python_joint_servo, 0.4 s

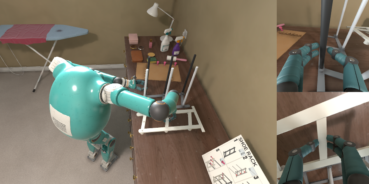R joints 87 123 -103 119 97 -67 -102, 241 -536 108, -10 -5 -99, -38 92 0, 16, tips 0 -18 145, 12 15 146, -12 15 146. L joints 59 11 -68 104 -8 -50 148, 423 -245 137, 59 -76 -27, -78 -62 1, 21, tips 0 20 145, 12 -18 147, -12 -18 147. Torso joints 469. Base. Camera -471 -692 1105, 60 34 -72, 53 -84 4
right.servo_j([1.520, 2.149, -1.790, 2.079, 1.688, -1.170, -1.777])
right.gripper.move(0.016)
right.move_thumb(0.000, -0.018, 0.145)
right.move_index(0.012, 0.015, 0.146)
right.move_middle(-0.012, 0.015, 0.146)
left.servo_j([1.031, 0.195, -1.179, 1.809, -0.133, -0.865, 2.575])
left.gripper.move(0.021)
left.move_thumb(0.000, 0.020, 0.145)
left.move_index(0.012, -0.018, 0.147)
left.move_middle(-0.012, -0.018, 0.147)
torso.move(0.469)
base.move(0.000, 0.000, 0.000)

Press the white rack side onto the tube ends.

right.servo_j([1.521, 2.152, -1.788, 2.082, 1.686, -1.172, -1.775])
right.gripper.move(0.001)
right.move_thumb(0.000, 0.020, 0.122)
right.move_index(0.012, -0.016, 0.129)
right.move_middle(-0.012, -0.017, 0.127)
left.servo_j([1.027, 0.198, -1.180, 1.817, -0.134, -0.869, 2.574])
left.gripper.move(0.038)
left.move_thumb(0.000, 0.029, 0.146)
left.move_index(0.012, -0.027, 0.147)
left.move_middle(-0.012, -0.027, 0.147)
